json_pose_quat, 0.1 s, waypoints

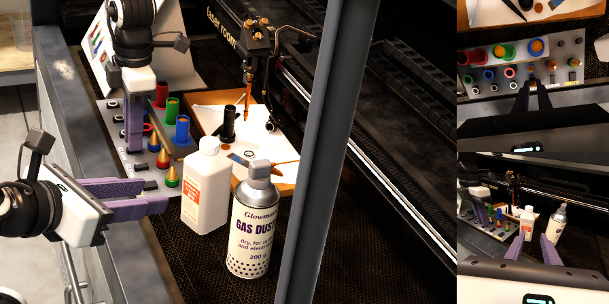R 472 -70 141, 64 67 -37, 72 -69 0, 41. L 411 219 37, 0 0 -100, 39 -92 0, 18. Base. Camera 559 -793 726, 2 82 -57, 100 3 8
{"right": {"position": [0.472, -0.070, 0.141], "rotation": [0.220, -0.762, -0.323, -0.517], "gripper": 0.041}, "left": {"position": [0.411, 0.219, 0.037], "rotation": [0.001, 0.980, 0.198, 0.001], "gripper": 0.018}, "base": [0.000, 0.000, 0.000]}

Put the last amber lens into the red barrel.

{"left": {"position": [0.423, 0.266, 0.099], "rotation": [0.004, 0.980, 0.201, 0.000], "gripper": 0.014}}
